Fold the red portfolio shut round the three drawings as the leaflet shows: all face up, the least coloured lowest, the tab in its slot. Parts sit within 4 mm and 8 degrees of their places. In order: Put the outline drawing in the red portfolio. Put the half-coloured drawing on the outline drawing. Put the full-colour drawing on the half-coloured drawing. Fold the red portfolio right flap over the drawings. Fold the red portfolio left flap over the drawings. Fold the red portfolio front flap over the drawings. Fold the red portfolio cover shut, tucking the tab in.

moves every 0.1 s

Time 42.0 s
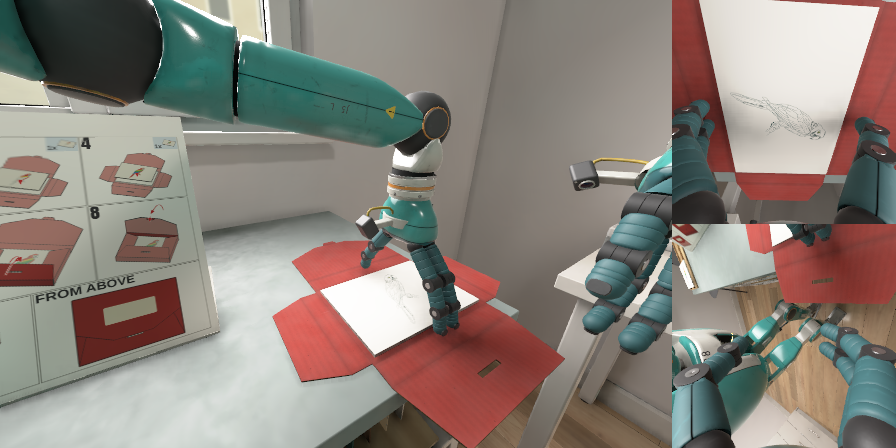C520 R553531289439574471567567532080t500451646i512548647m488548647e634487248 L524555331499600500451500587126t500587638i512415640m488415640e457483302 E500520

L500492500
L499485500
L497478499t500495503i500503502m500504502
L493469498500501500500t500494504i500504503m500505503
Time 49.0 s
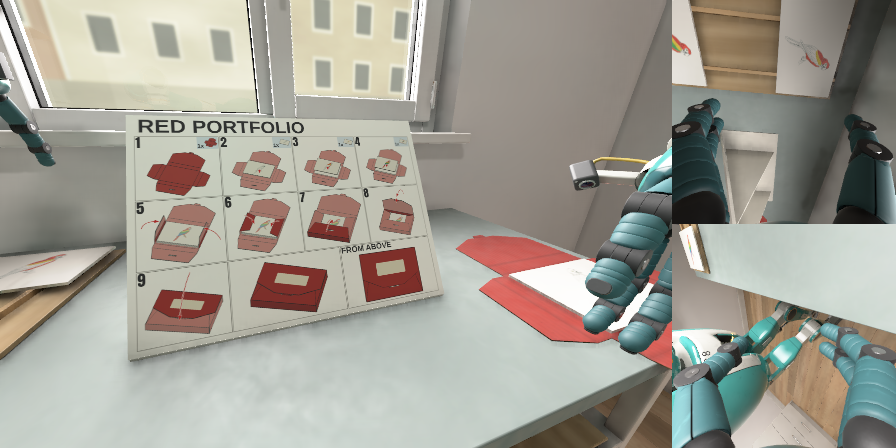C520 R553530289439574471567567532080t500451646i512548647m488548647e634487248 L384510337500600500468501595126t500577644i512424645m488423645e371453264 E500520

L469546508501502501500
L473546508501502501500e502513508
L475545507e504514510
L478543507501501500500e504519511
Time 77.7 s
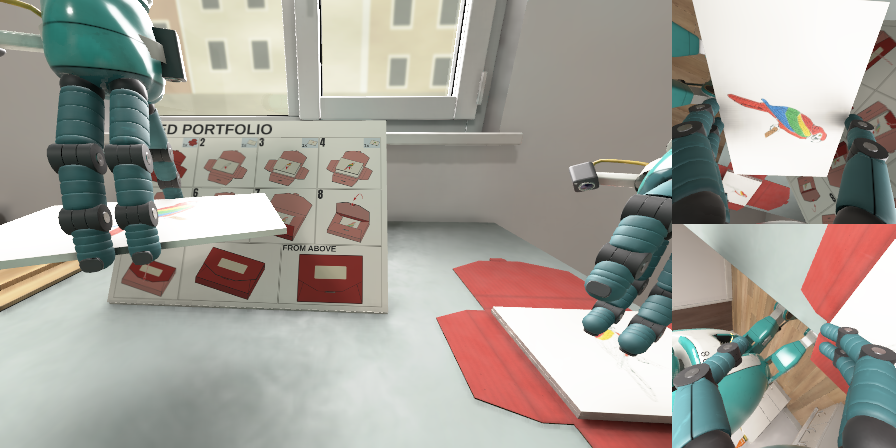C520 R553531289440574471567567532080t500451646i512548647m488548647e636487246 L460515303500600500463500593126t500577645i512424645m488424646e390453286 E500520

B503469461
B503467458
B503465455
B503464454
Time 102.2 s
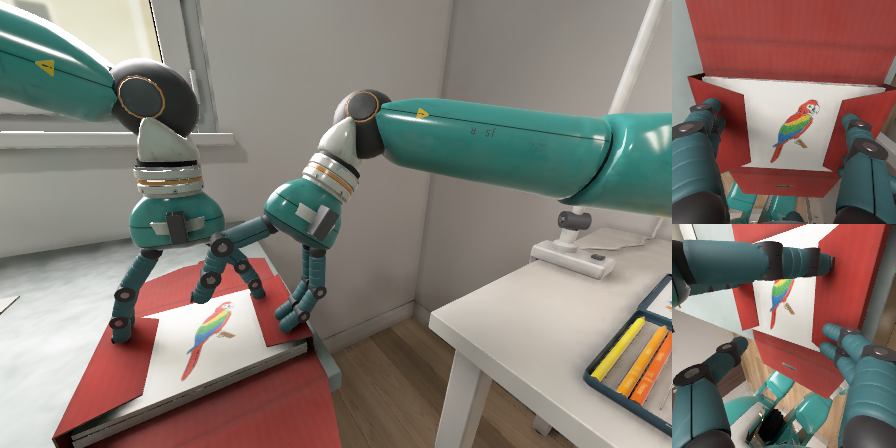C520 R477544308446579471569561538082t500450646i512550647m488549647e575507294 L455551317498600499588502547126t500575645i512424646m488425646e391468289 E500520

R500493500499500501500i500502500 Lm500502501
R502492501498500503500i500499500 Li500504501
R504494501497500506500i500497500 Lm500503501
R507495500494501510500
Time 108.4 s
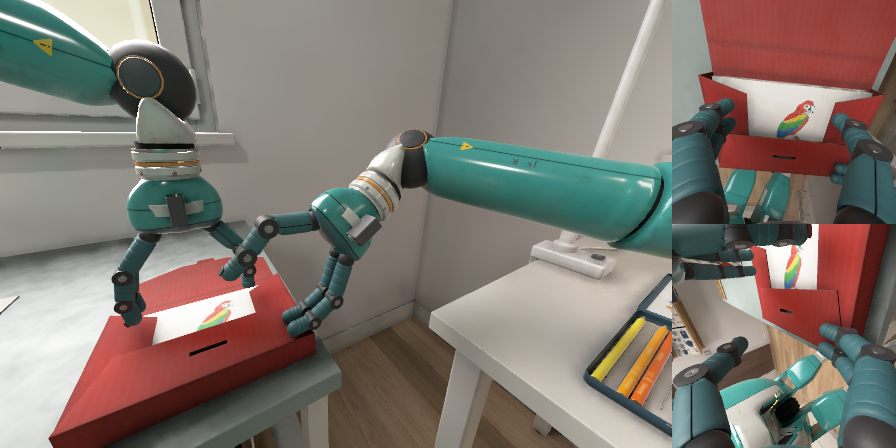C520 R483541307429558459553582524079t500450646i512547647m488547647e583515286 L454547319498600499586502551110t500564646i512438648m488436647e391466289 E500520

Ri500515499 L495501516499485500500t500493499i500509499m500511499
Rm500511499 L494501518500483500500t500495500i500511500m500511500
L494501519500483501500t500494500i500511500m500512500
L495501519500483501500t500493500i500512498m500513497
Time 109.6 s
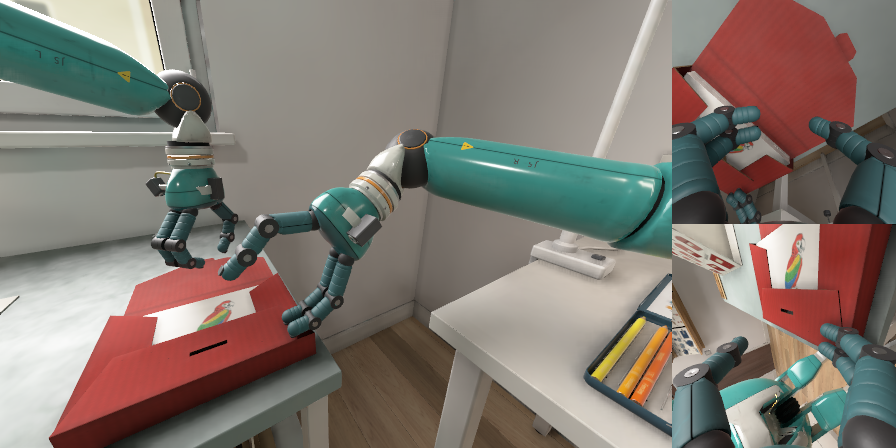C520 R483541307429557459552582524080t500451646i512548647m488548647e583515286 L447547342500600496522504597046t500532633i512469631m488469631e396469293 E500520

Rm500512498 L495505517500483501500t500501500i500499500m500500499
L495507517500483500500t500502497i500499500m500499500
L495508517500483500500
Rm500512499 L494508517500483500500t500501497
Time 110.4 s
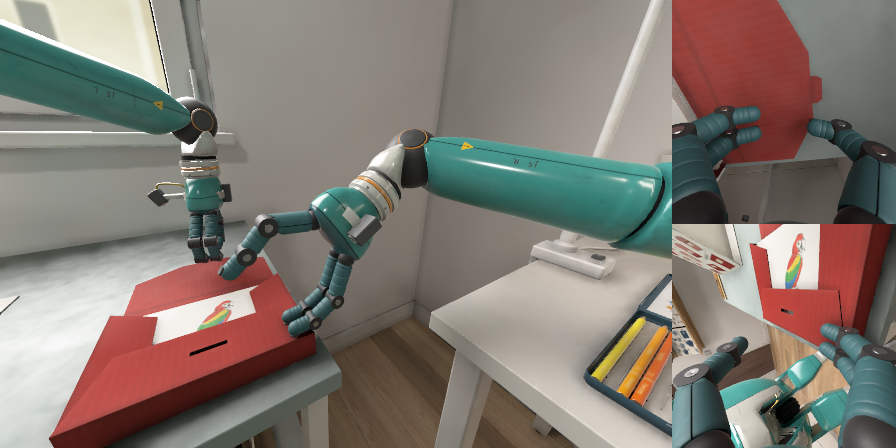C520 R483541307429557459552582524080t500451646i512548647m488548646e583515286 L442553356502600495471506595046t500532630i512469631m488469631e404474297 E500520

L495507516500483501500
L496506513500486501500
L497504510501490500500
Rm500512500 L498503506
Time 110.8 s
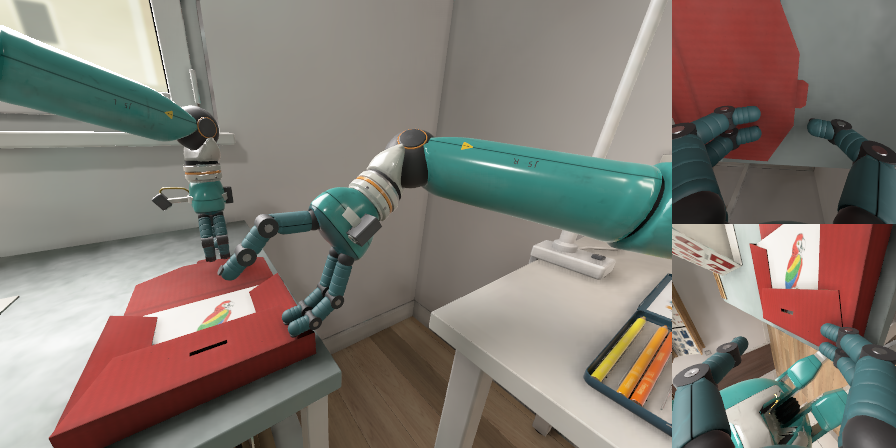C520 R483541307429557459552582524080t500451646i512548647m488548646e583515286 L441556361502600495453505588046t500532630i512469631m488469631e408477299 E500520

L499501502500499500500
Ri500517498
hold
hold
Ri500517498
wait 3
Rm500512499 L500501501
L500501502
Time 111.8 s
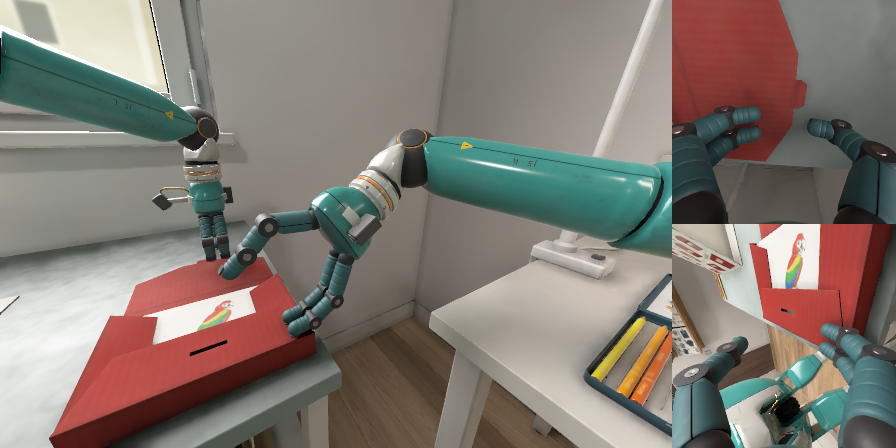C520 R483541307429557459552582524081t500451646i512548647m488548647e583515286 L441556361502600495453506588046t500532630i512469631m488469631e409477299 E500520

hold
hold
hold
L504506497
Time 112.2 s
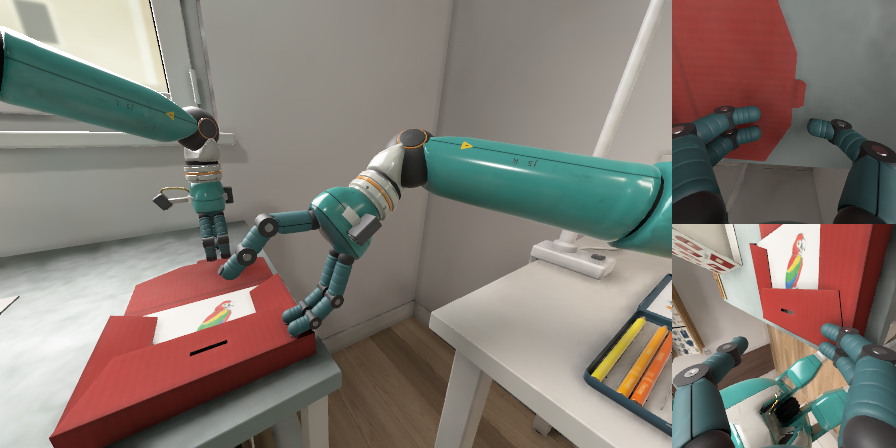C520 R483541307429557459552582524081t500451646i512548647m488548647e583515286 L441556361502600495453506588046t500532630i512469631m488469631e409477299 E500520

L508510494501499500500
Ri500517498 L507512495
L503510497
L502507497
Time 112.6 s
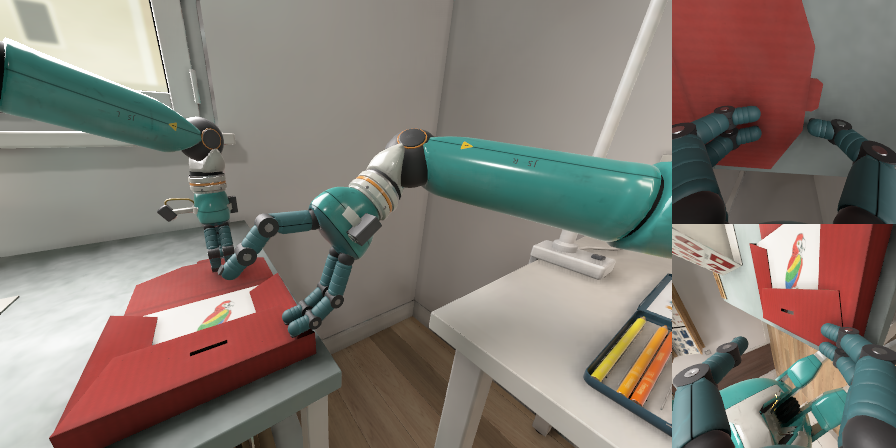C520 R483541307429557459552582524081t500451646i512548647m488548647e583515286 L443560359502600496452505588046t500532630i512469631m488469630e409479298 E500520

L503503496
L503502495
L502501495
L501497496i500499500m500499500
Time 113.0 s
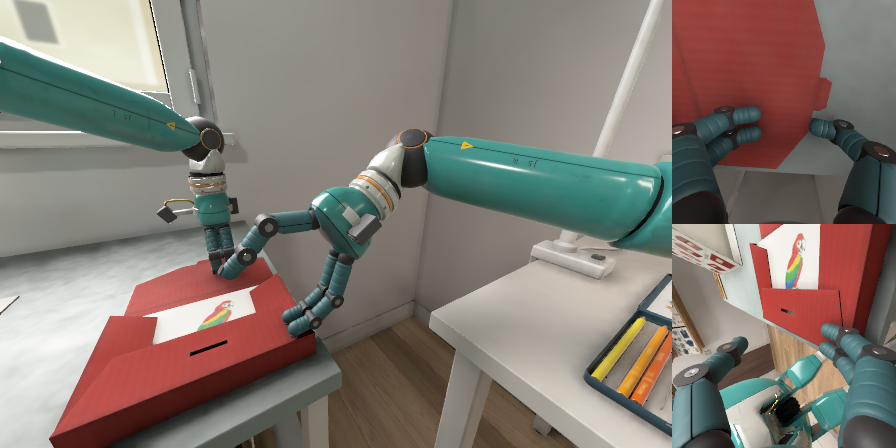C520 R483541307429557459552582524081t500451646i512548647m488548647e583515286 L444560357502600496453504588048t500534630i512469631m488469631e407478298 E500520

L501493498
L502489499t500497499
L502486498
L503482497t500496498
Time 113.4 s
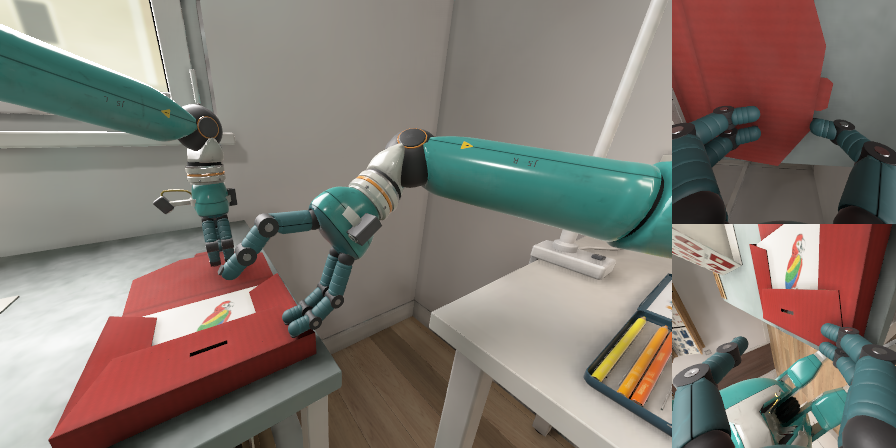C520 R483541307429557459552582524081t500451646i512548647m488548647e583515286 L444555357502600496452504588049t500535631i512469631m488469631e406476297 E500520

Rm500512498 L503479495
L505478493t500495498e494484498
L506478490
L508478487t500494498
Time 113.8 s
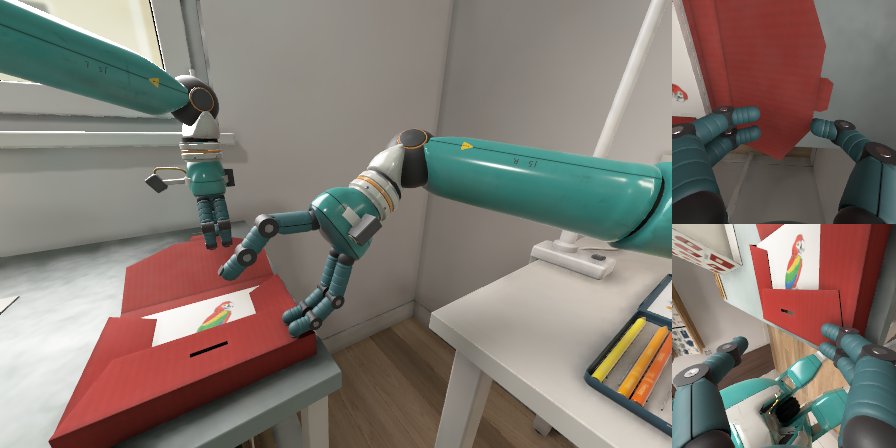C520 R483541307429557459552582524081t500451646i512548647m488549646e583515286 L446546354502600497452504588049t500535630i512469631m488469631e403470296 E500520

Rm500511499 L509478485t500493498
L511481483498501499500
L510486484t500492498
L504499496
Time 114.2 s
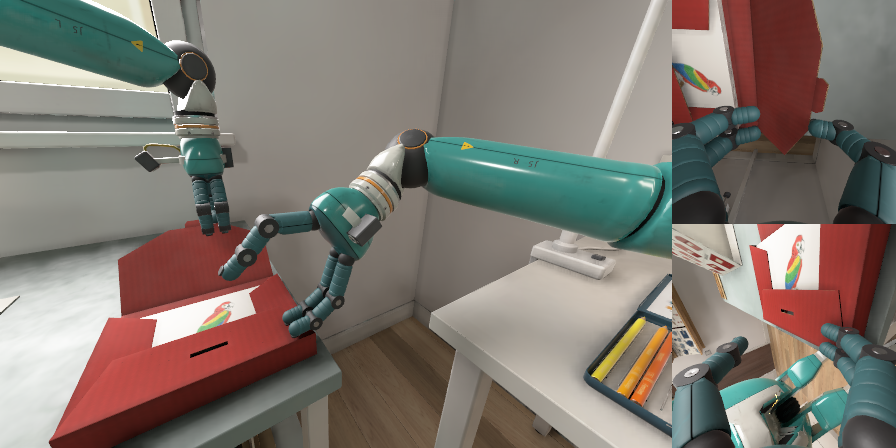C520 R483541307429557459552582524081t500451646i512548647m488549646e583515286 L449537349502600497453504588046t500532628i512469631m488469631e400465295 E500520

L496513510499500500500t500493499
L492524517
L491527517t500497500
L488527516495501497500
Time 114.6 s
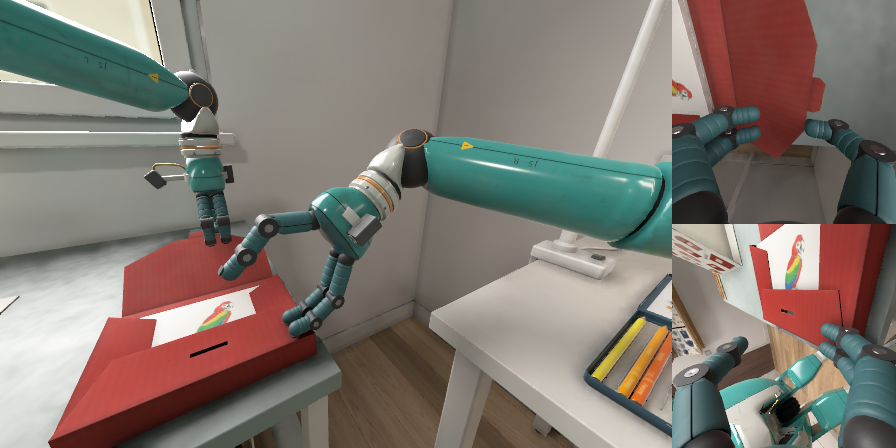C520 R483541307429557459553582524081t500451646i512548647m488549646e583515286 L445546355503600495453506588043t500529628i512469631m488469631e403469297 E500520

L483525515492501496500t500499501
Rm500511500 L480523510492500496500t500501501
L482520503493500496500t500504501
L489513500495500497500
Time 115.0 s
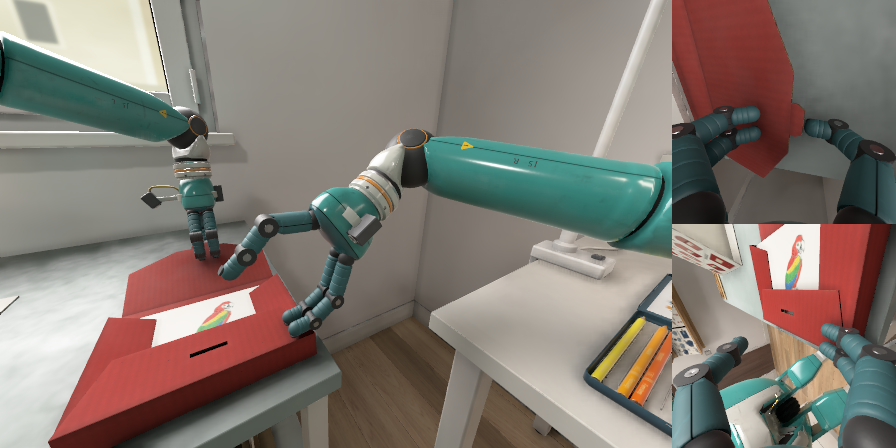C520 R483541307429557459552582524081t500451646i512548647m488549647e583515286 L437555357510598482454520586044t500530629i512469631m488469631e409478299 E500520

hold
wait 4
Rm500510499
hold
hold
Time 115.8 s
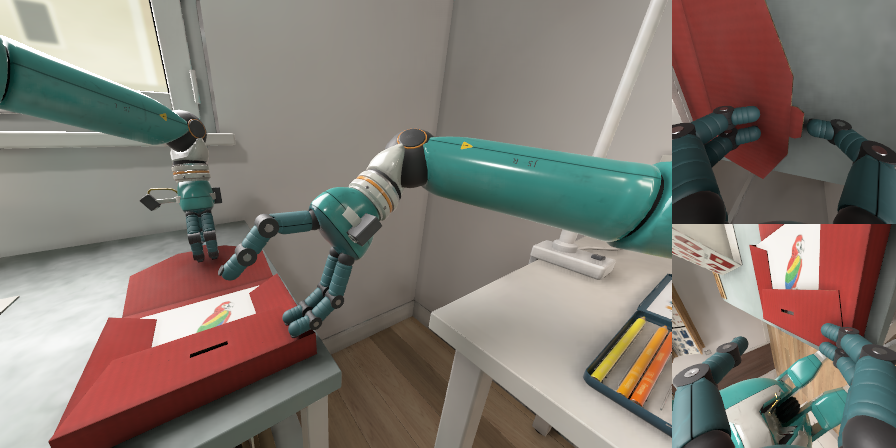C520 R483541307429557459552582524081t500451646i512548647m488549647e583515286 L437556357510598482454521586046t500532629i512469631m488469631e410479299 E500520

L496504496
L494508492500499500500
L496507492501499501500
Ri500516498 L500504495502500501500
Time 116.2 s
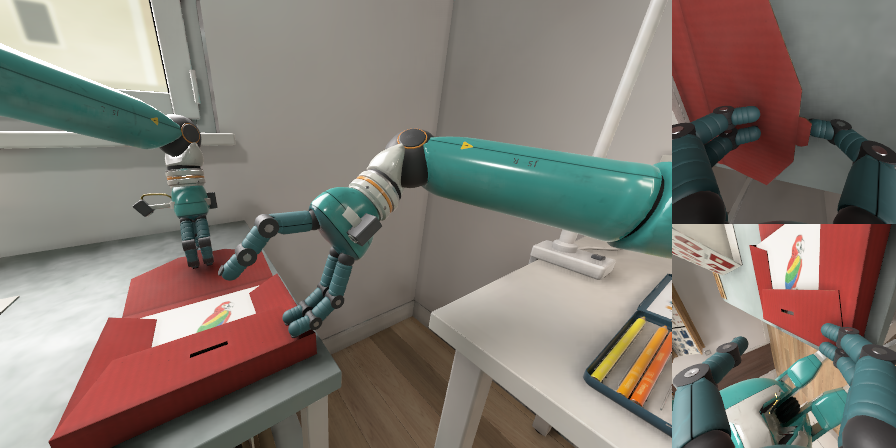C520 R483541307429557459552582524081t500451646i512548647m488549647e583515286 L436557355509598483453520586046t500532629i512469630m488469631e406479297 E500520

L502504497505500503500
L501505498509500505500
L501504498510500505500
L501504498508500504500
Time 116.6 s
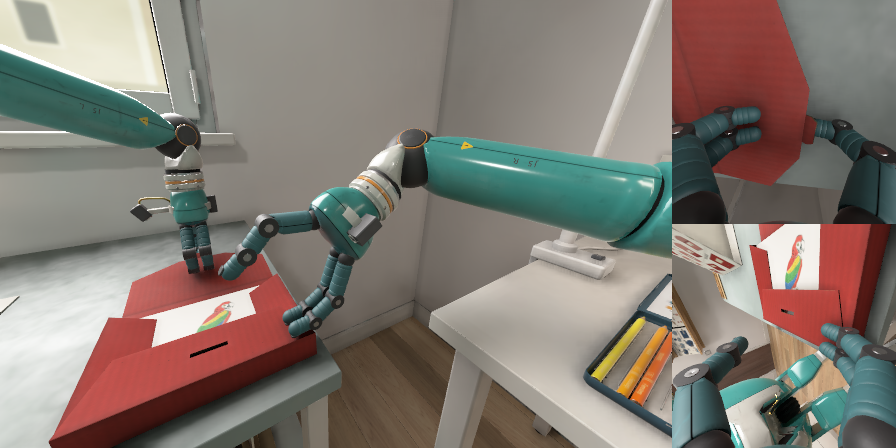C520 R483541307429557459552582524081t500451646i512548647m488549647e583515286 L436559354503600494452507588046t500533630i512470629m488470629e401477295 E500520

L501505498508500504500
L501505498508500504500i500498502m500498502
L501503497507500504500
L502502496506500504500
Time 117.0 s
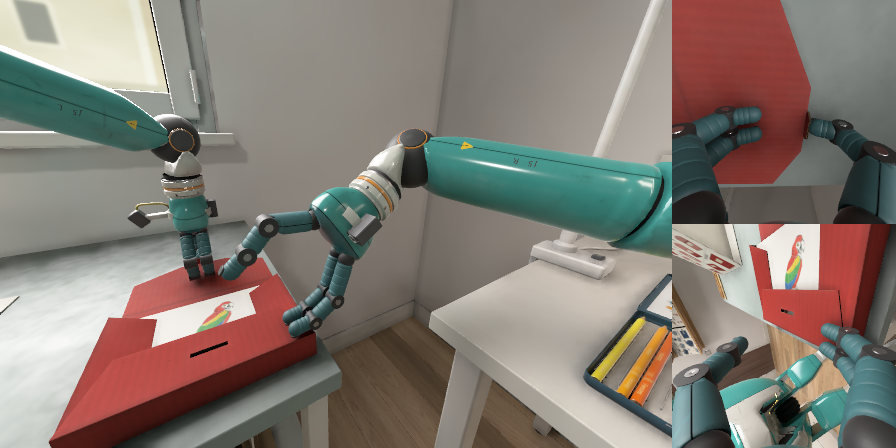C520 R483541307429557459552582524081t500451646i512548647m488548647e583515286 L436559354497600505452494588046t500533630i512470630m488470630e398475293 E500520

L503501496505500503500t500498499i500497502m500498502
L503502495503500502500m500497502
L503502495
L503503495499500500500t500498499i500496502
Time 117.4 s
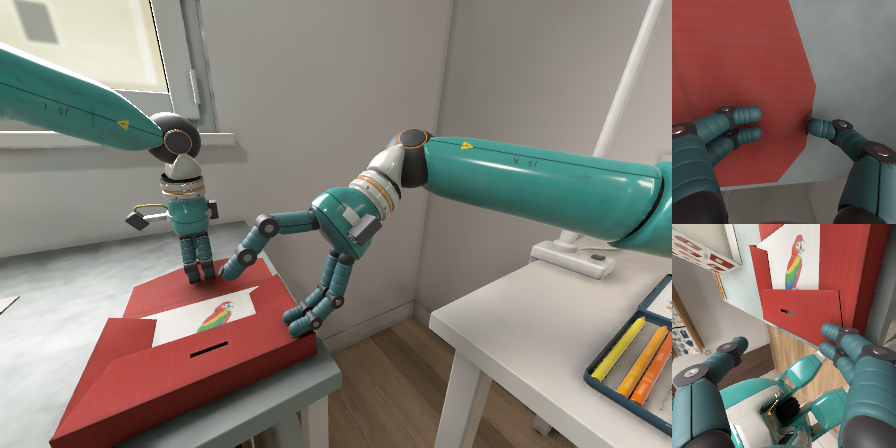C520 R483541307429557459552582524081t500451646i512548647m488548647e583515286 L437559353494599511452488587046t500533630i512470630m488470631e396474292 E500520

L503503495497500498500m500497502
L503504495494500497500
L502504497492500496500m500497501
L502504498491500496500
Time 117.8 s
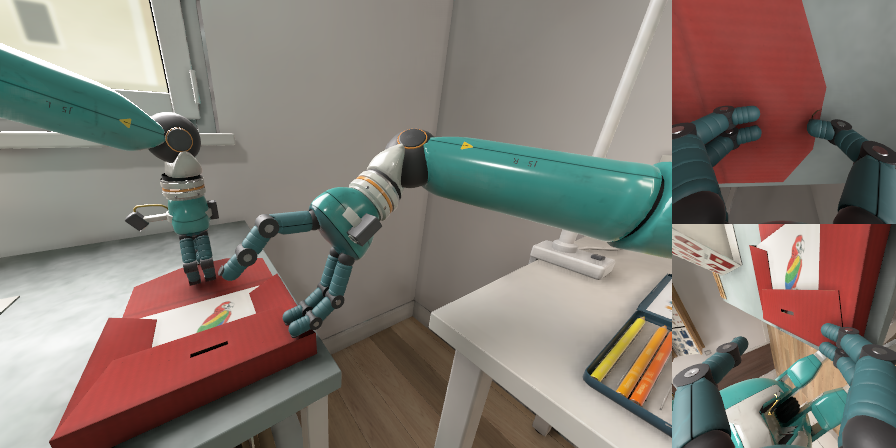C520 R483541307429557459552582524081t500451646i512548647m488548647e583515286 L438559351498600504452496588046t500532629i512468631m488469631e397475293 E500520

Rm500509500 L501504499494500497500t500499501
L500502500m500498500
L499496502495500498500t500500501
L497489505492500496500i500499500m500500499
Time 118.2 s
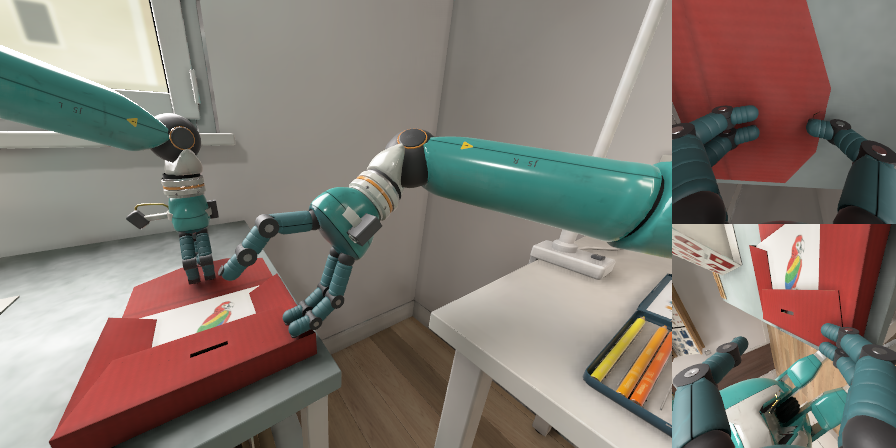C520 R483541307429558459553582524081t500451646i512548647m488548647e583515286 L438559350502600496452505588047t500531629i512467632m488467632e398476293 E500520

L494486508492500496500i500501499m500502499
Ri500516498 L490489508494500496500t500501500i500502498
L486496505494500497500i500502499
L484503501494500497500
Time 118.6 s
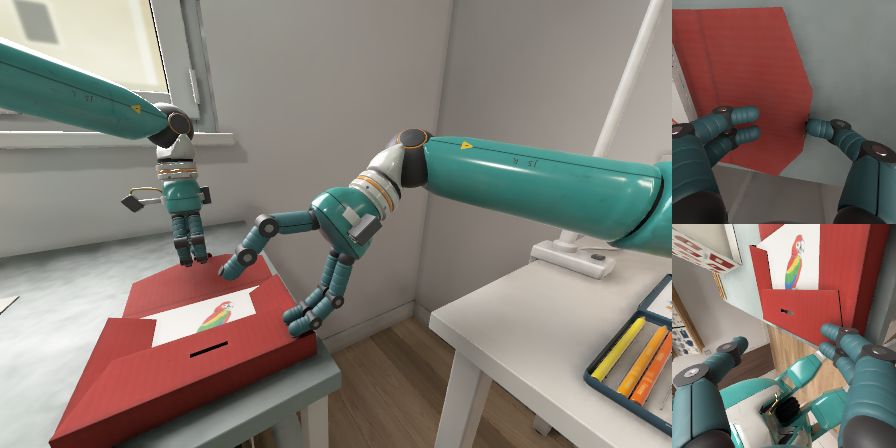C520 R483541307429558459553582524081t500451646i512548647m488548647e583515286 L434554352508599485453517586046t500532629i512468631m488468631e401476295 E500520

Rm500509499 L486508498
L489510496
L494507497
hold
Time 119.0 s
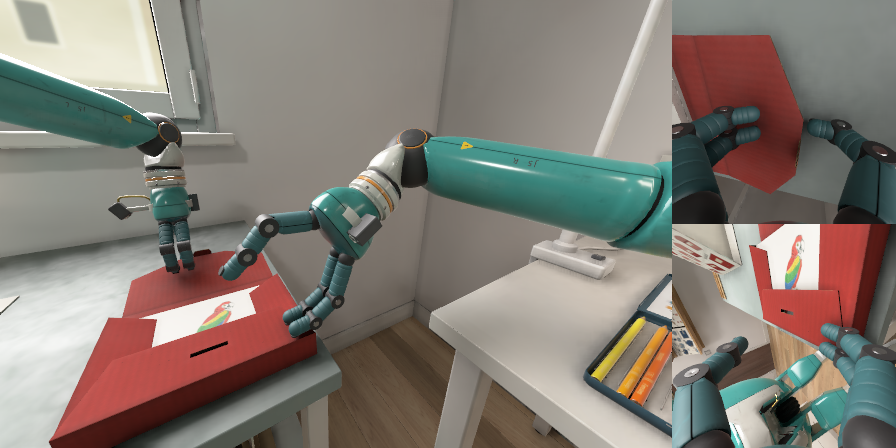C520 R483541307429558459553582524081t500451646i512548647m488548647e583515286 L430557351510598482453520586046t500532629i512469631m488468631e400478294 E500520

hold
hold
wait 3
L501502498
L503503494501500501500
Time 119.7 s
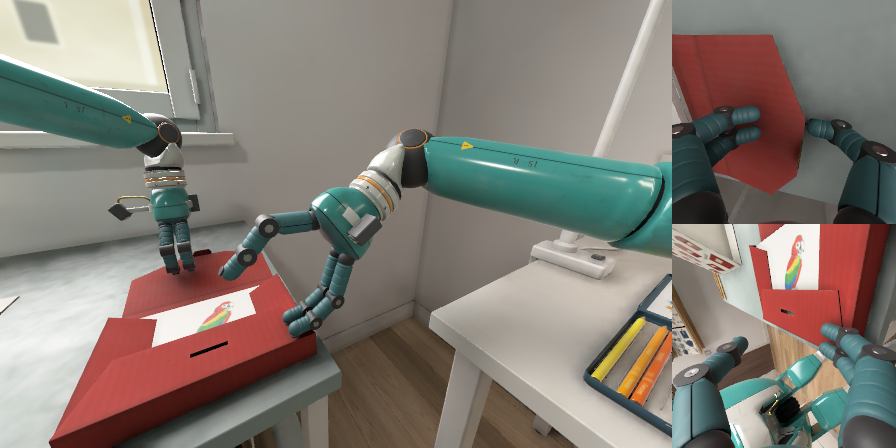C520 R483541307429558459553582524080t500451646i512548647m488548647e583515286 L430558350510598483453520586046t500532629i512469631m488468631e399478294 E500520

L504503491
L505499490e493493496
L505490492
L504479495
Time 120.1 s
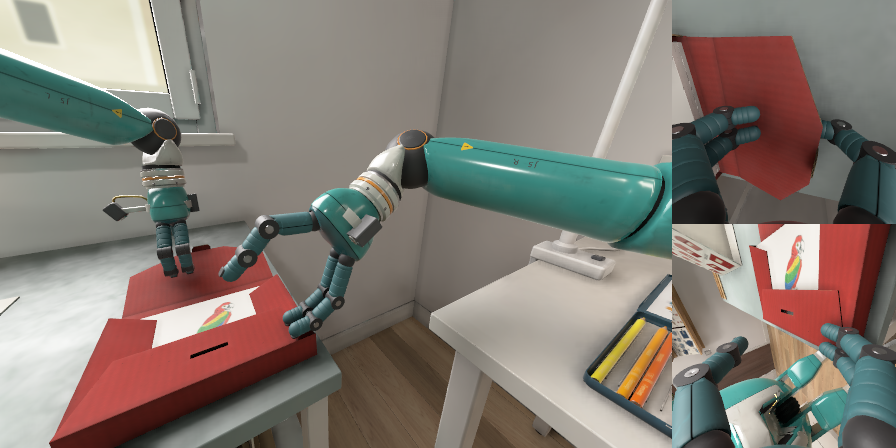C520 R483541307429558459553582524080t500451646i512548647m488548647e583515286 L432555346509598484453518586046t500532629i512469631m488468631e396475292 E500520

L506469490501500500500
L510460482503500501500
L514459474503500502500
L518463468503500502500
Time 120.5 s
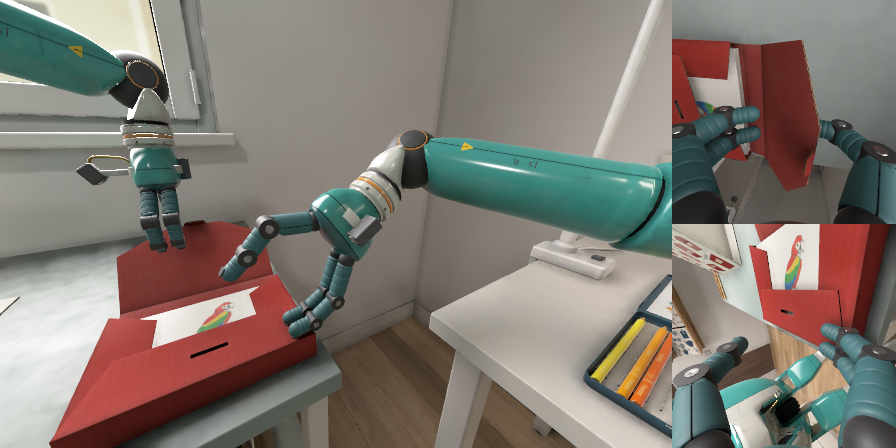C520 R483541307429557459553582524080t500451646i512548647m488548646e583515286 L437538338506599489452513587047t500532630i512469631m488468631e389465287 E500520

L521470463503500502500
Rm500510500 L522477460503500502500
L523485457503500502500
L524493455502500501500e496489494
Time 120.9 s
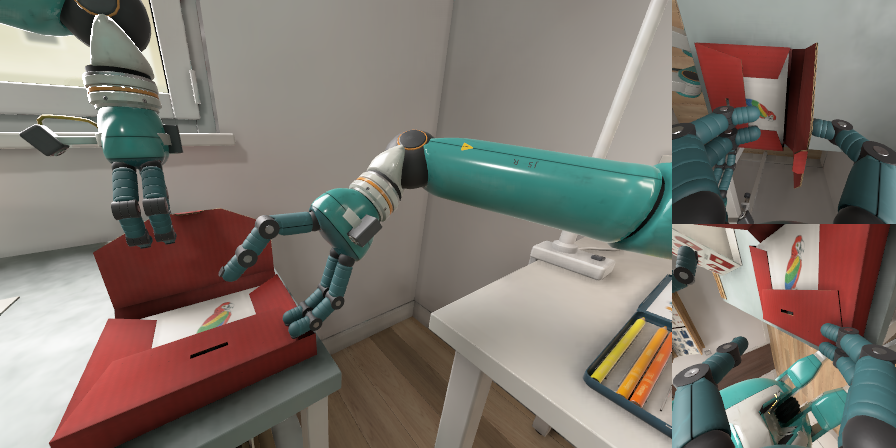C520 R483541307429557459552582524080t500451646i512548647m488548647e583515286 L446529320503600495452505588047t500533630i512469631m488468631e384458282 E500520

L525502455502500501500
L524509455501500501500
L521516461501500501500
Rm500510499 L516520470502500501500
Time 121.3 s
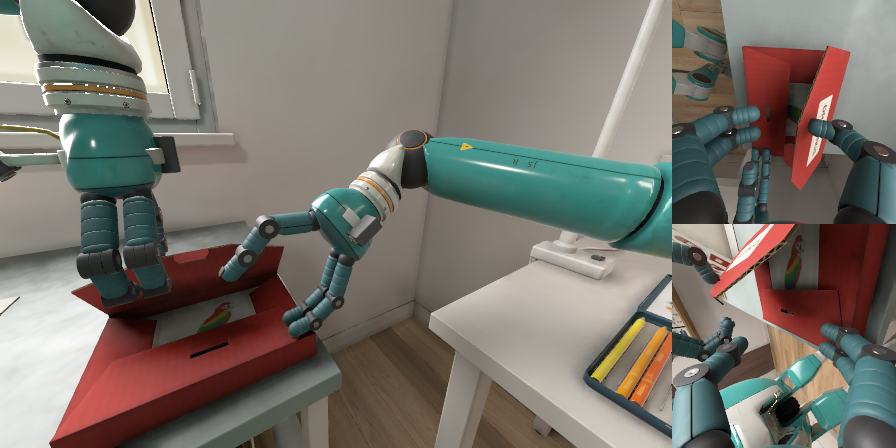C520 R483541307429558459553582524080t500451646i512548647m488548647e583515286 L456534303501600499452501588047t500533630i512469631m488468631e385458283 E500520

L511519479
Ri500517497 L506516487500500501500
L503509495
L501503499
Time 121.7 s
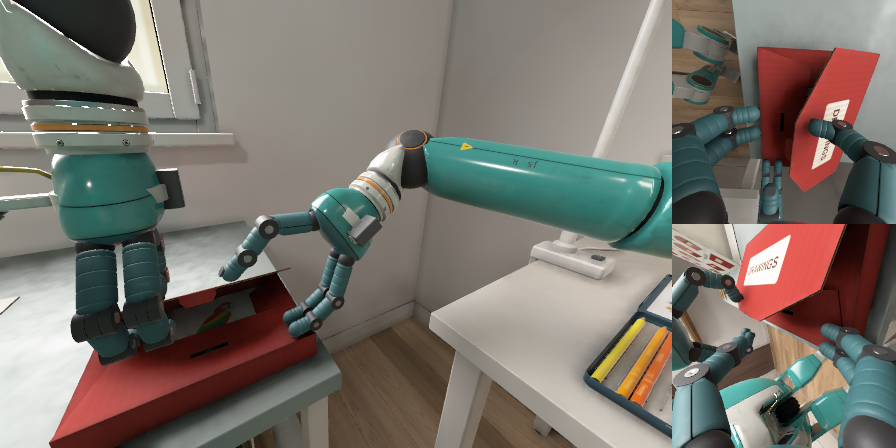C520 R483541307429558459553582524080t500451646i512548646m488548647e583515286 L458539298499600501452499588047t500533629i512469631m488468631e387462285 E500520

hold
Lt500498500
hold
Ri500517498
Lt500499500
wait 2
L499509504
L497518508t500500501
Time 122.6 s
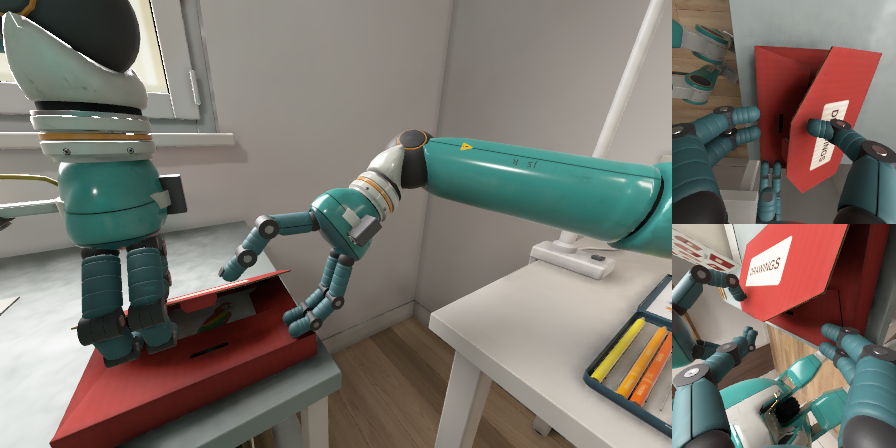C520 R483541307429558459552582524081t500451646i512548646m488548646e583515286 L458540299500600500452499588046t500531629i512469631m488468631e387463285 E500520

L497520509501500500500
Ri500516499m500510500 L497518507502500500500e503506502
L498514505502500501500t500501501
L498510504503500502500
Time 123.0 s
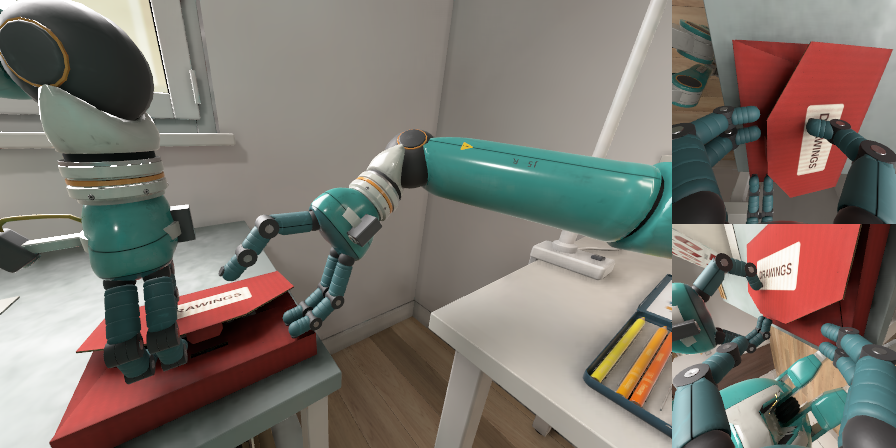C520 R483541307429558459553582524081t500451646i512548647m488548647e583515286 L457548302498600503452497587046t500531630i512469631m488468631e388466286 E500520

L498508504t500502501
L497506504501500501500
L497503505501500500500
L498502504t500502501
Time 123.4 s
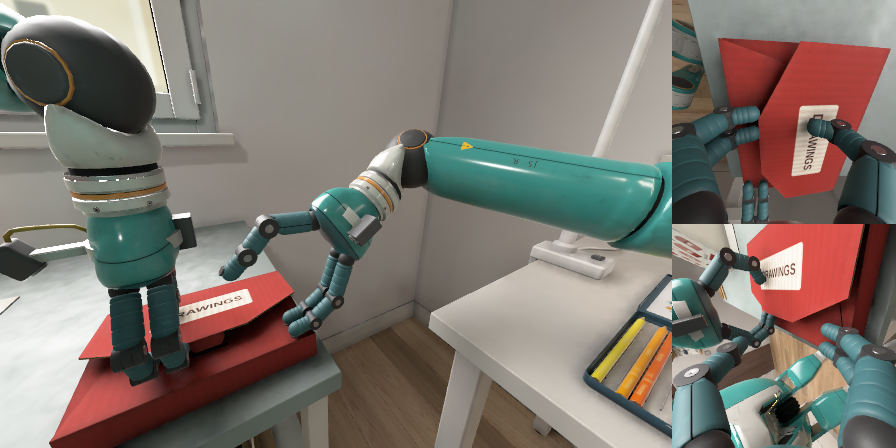C520 R483541307429558459553582524081t500451646i512548647m488548647e583515286 L456550303497600505452494587046t500532630i512469631m488468631e388467286 E500520

Rm500510499 L498501504
Ri500516498
Lm500502500
hold
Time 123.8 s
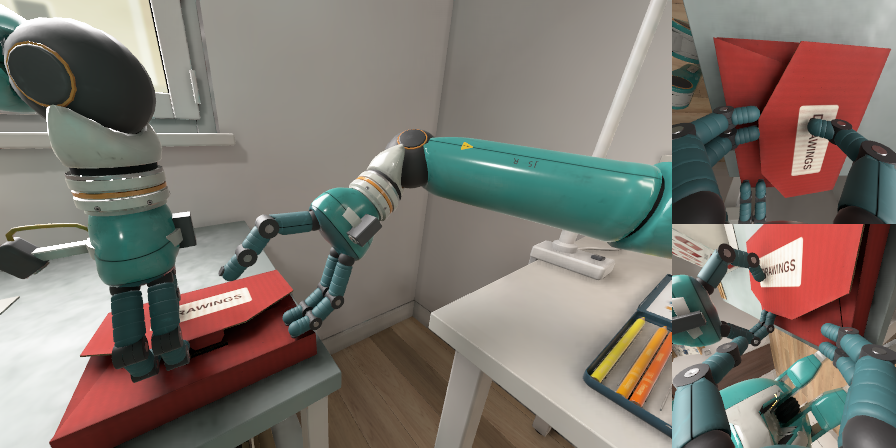C520 R483541307429558459553582524081t500451646i512548647m488548647e583515286 L456550304497600505452494587047t500532630i512469631m488468631e388467286 E500520

hold
Lt500501501
hold
Lm500502499
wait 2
L499502502t500500501
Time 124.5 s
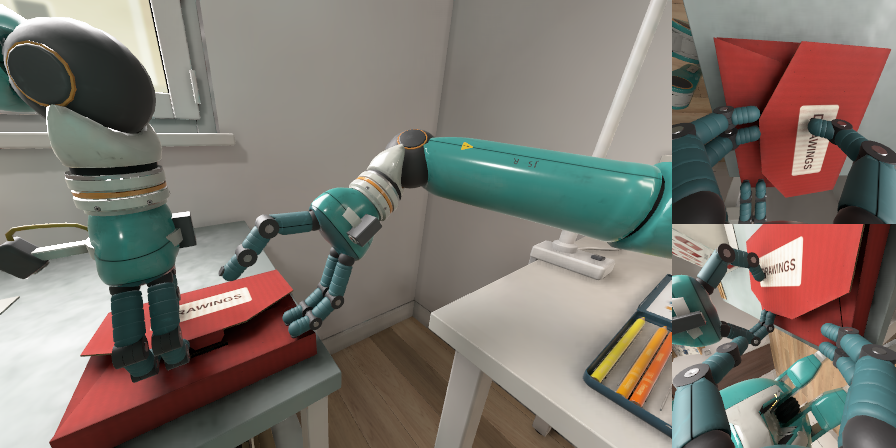C520 R483541307429558459552582524081t500451646i512548647m488548647e583515286 L456550304497600505452494587047t500533630i512469631m488469631e388467286 E500520

L499502503
hold
L499502502
hold
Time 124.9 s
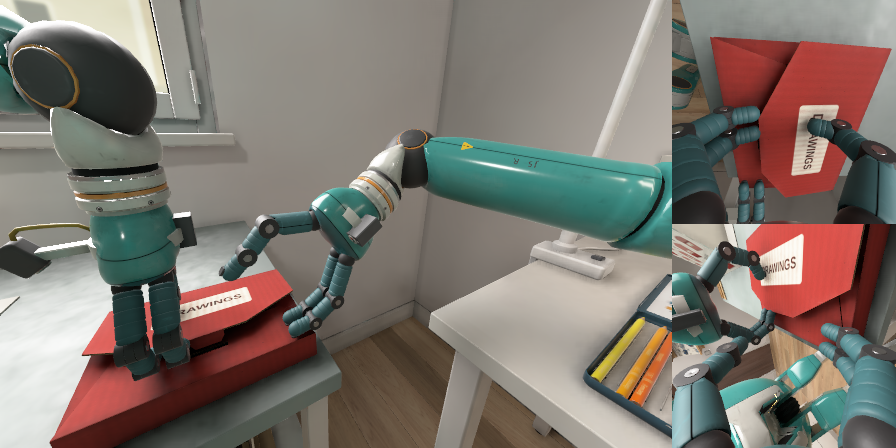C520 R483541307429558459553582524081t500451646i512548647m488548647e583515286 L455550305497600506452494587047t500532631i512469631m488468631e388467286 E500520

L500502501
L500502501499500500500m500503499
Ri500516497m500510498
hold
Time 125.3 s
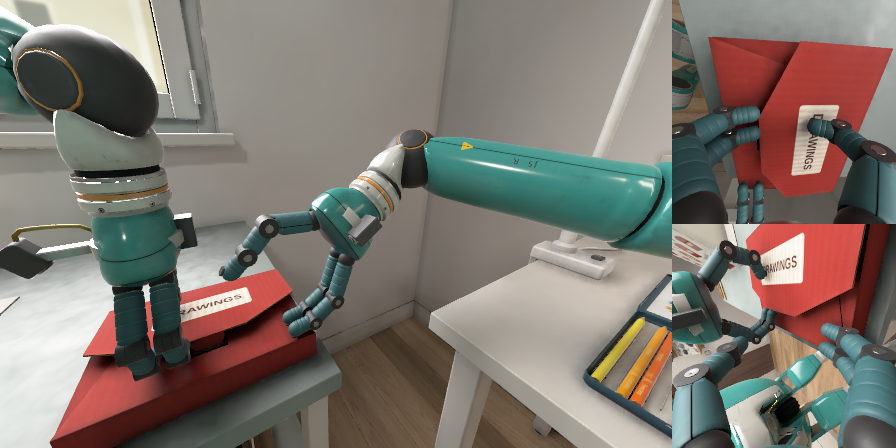C520 R483541307429558459553582524081t500451646i512548646m488548646e583515286 L455550305497600505452494587047t500532631i512469631m488469631e388467286 E500520

hold
Ri500516498m500510499
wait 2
L500501500
Rm500510500 L501501499m500503500
Ri500516499
L500502500499500499500
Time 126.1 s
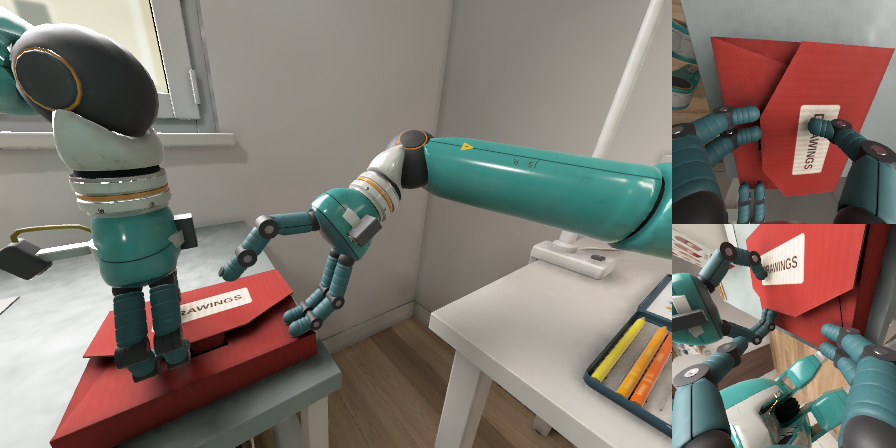C520 R483541307429557459552582524081t500451646i512548646m488548646e583515286 L456550304497600505452494587047t500533631i512469631m488470631e388467286 E500520

L500503500
L500503500498500499500m500501500
L501502499497500499500
L502502498497500498500m500499500
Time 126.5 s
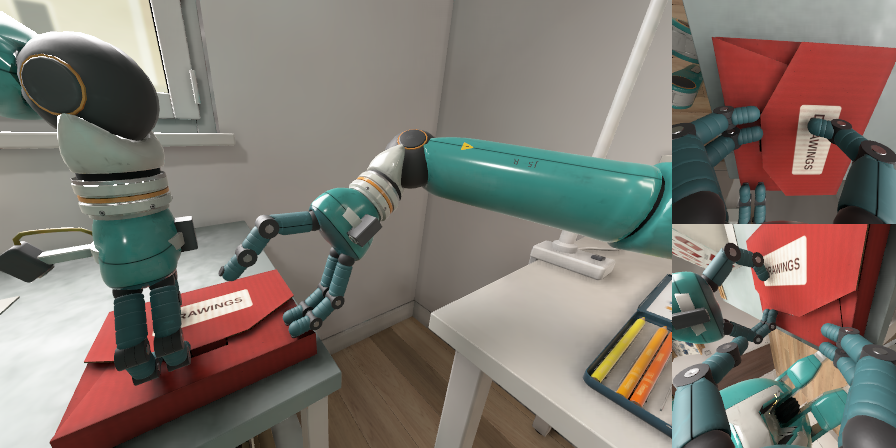C520 R483541307429558459552582524081t500451646i512548646m488548646e583515286 L456551304499600502452497587046t500533631i512469631m488471631e388468286 E500520

L502503498496500498500m500498500
L501503499496500497500
Ri500515499 L501503500497500498500
hold
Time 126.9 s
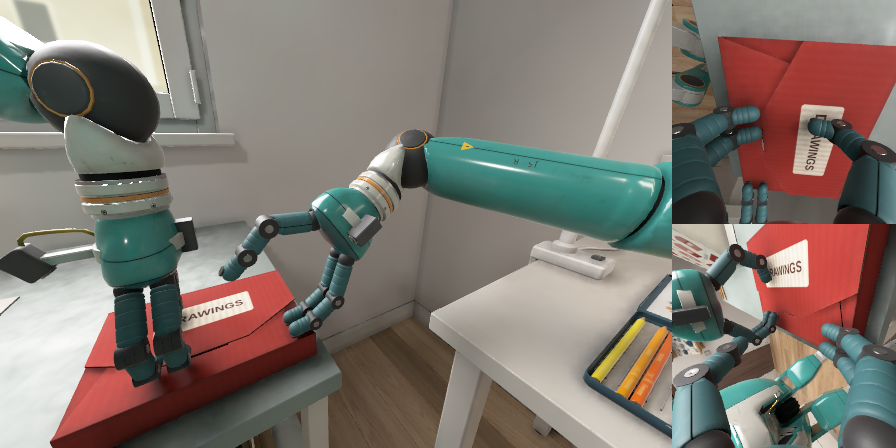C520 R483541307429558459553582524081t500451646i512549647m488549646e583515286 L456552303502600498452503588047t500533631i512469631m488469631e387468286 E500520

Rm500509500
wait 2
R501506499
R501502499t500496500i500520497m500515499
R502496499t500487500i500530495m500524497 Lt500500501
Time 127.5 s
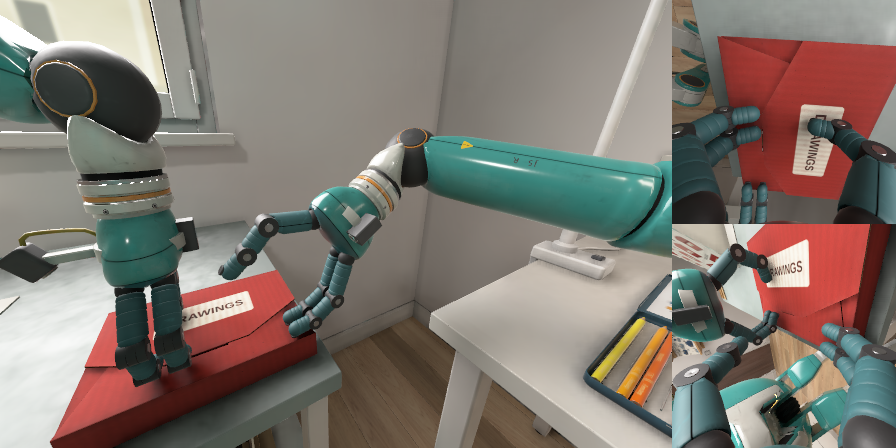C520 R483540307429558459553582524083t500450646i512551647m488550647e583515286 L456552303502600498452503587046t500533630i512469631m488469631e387468286 E500520

R504490500t500479500i500539491m500534494
R511485501t500481501i500537490m500532493
R518482503m500525492 L500502500
R525478504t500495500i500514494m500517493 L500499499
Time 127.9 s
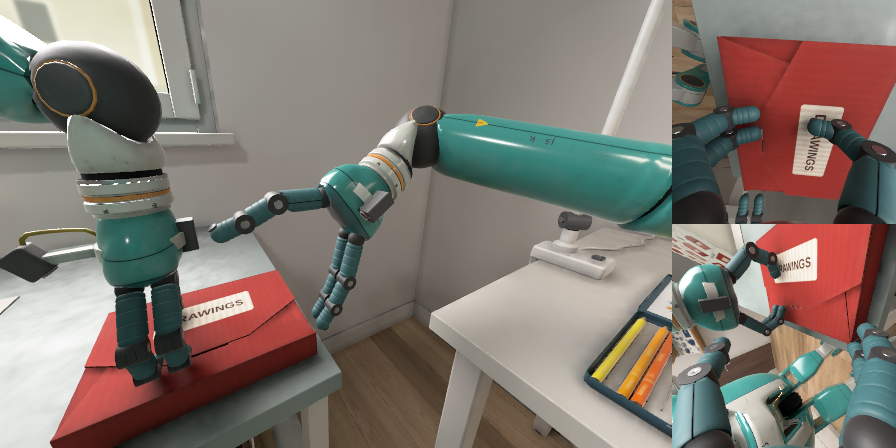C520 R487533307429558459553582523126t500428646i512589639m488584642e586512287 L456552303502600498452503587046t500532630i512469631m488469631e387468286 E500520

R529473504t500496499i500490506m500496503 L500495499t500503505i500495505m500495505
R532474504t500497499i500484508m500488506 L499489500t500509513i500491514m500490514
R532475504i500485507m500485507 L497482502t500520515i500485514m500484514
R525480503 L492474504t500525510i500476510m500476510
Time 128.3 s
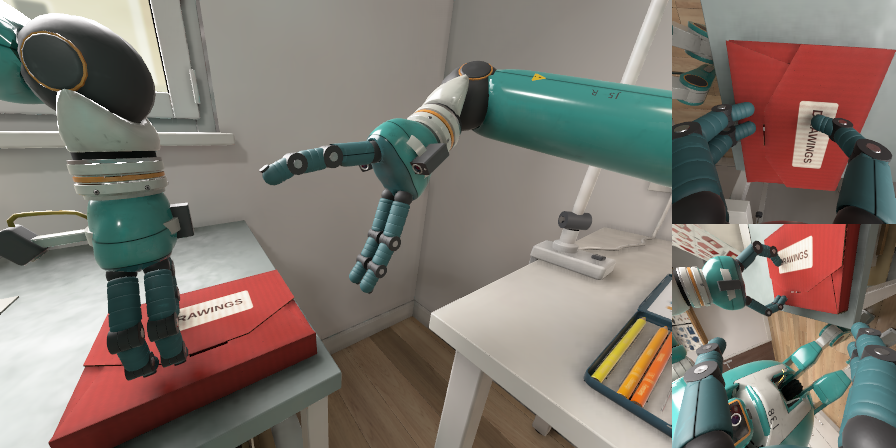C520 R500522309429558459553582523126t500425646i512578645m488578645e596506285 L456547303502600497452503587066t500542642i512459642m488459642e386465284 E500520

R517486502 L488469505t500527503i500472504m500472504
R509493501i500498501 L485466506t500522500i500477502m500478502
L485466506t500516499i500487501m500487501e490478486
L488472505t500509499i500492500m500492500
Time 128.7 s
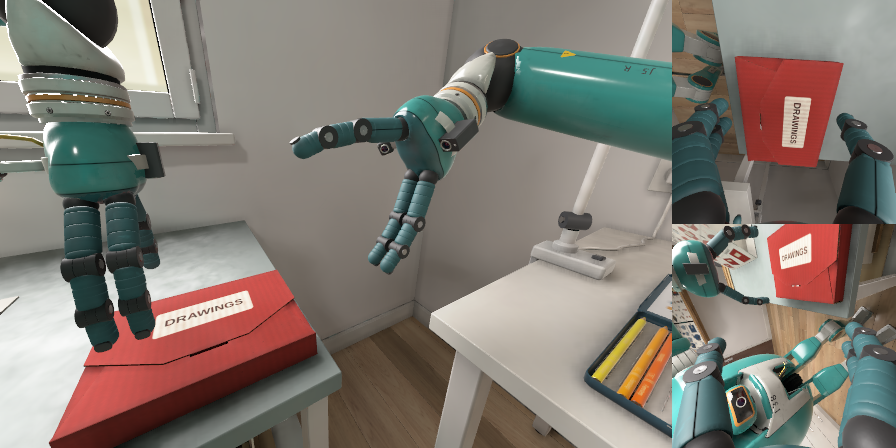C520 R505518309429557459553582523126t500425646i512574646m488575646e599503285 L450532305502600497452503588124t500572646i512430647m488431647e381457279 E500520

L491480504
L495491502
L499497501
hold
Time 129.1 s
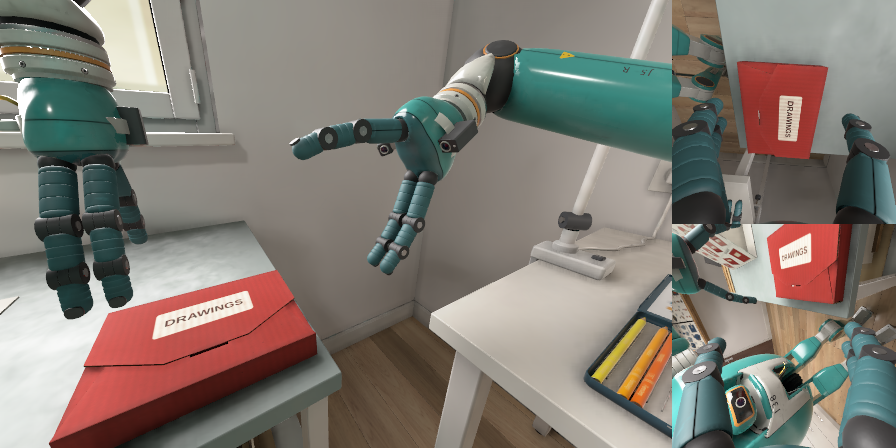C520 R505518309429557459553582523126t500425646i512574647m488575646e599503285 L447527306502600497452504588126t500575645i512426647m488426647e380454276 E500520

hold
L500501500
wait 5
L500500499
hold
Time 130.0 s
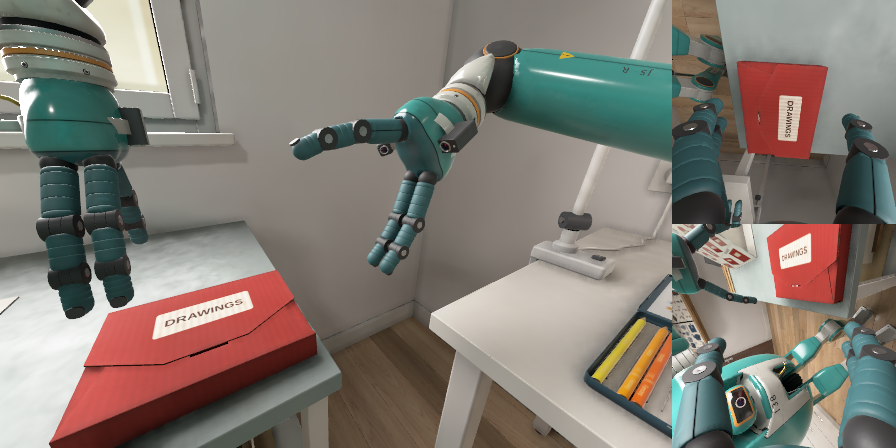C520 R505518309429557459553582523126t500425646i512574647m488575646e599503285 L447527306502600497452504588126t500575645i512426647m488426647e380454276 E500520

hold
hold
hold
hold
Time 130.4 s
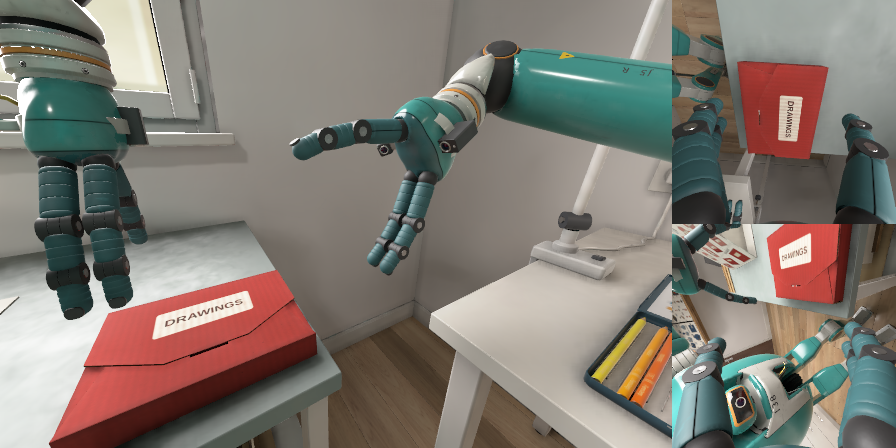C520 R505518309429557459553582523126t500425646i512574647m488575646e599504285 L447527306502600497452504588126t500575645i512426647m488426647e380454276 E500520

hold
hold
hold
